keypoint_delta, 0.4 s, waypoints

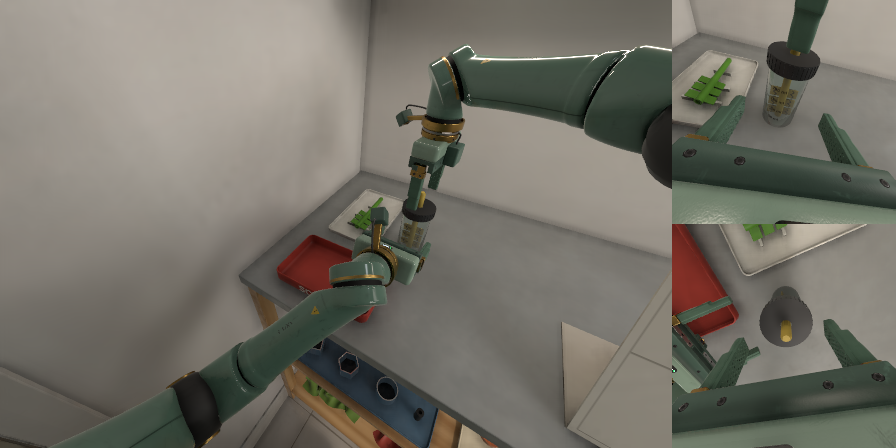R 185 283 443, 0 100 -1, 65 1 76, 92. L 139 357 379, 52 31 79, 83 0 -55, 90. Base. Camera 449, 0 64 77, 100 0 0

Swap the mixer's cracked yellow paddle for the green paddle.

R500536503500499499500499499 L540535557500500500500500500 B500500500
